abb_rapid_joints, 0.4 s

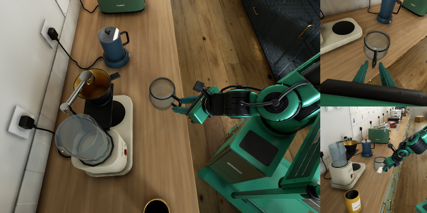R joints -73 2 -4 132 39 23 44, 610 270 66, 62 2 -79, 4 -100 0, 40. Camera 446 554 697, 31 -33 -89, -75 -66 -2
MoveAbsJ [-72.7,2.3,-3.6,131.6,38.8,23.0,43.8], vmax, fine, tool0;
g_MoveTo 39.8;

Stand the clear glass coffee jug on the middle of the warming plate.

MoveAbsJ [-71.8,3.5,-4.2,132.1,37.3,20.9,44.1], vmax, fine, tool0;
